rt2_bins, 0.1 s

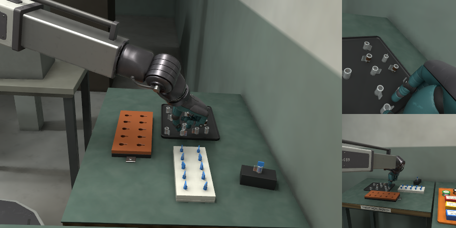R 738 -220 37, -4 17 -98, 97 26 0, 0, tips 22 32 123, 21 64 123, 6 29 74, -8 26 66, -19 29 67. Base. Camera 449 -970 495, 27 84 -46, 96 -28 7

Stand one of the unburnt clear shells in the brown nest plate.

0 128 129 126 128 129 129 255 128 128 128 128 128 128 128 128 128 128 128 128 128 128 128 128 128 128
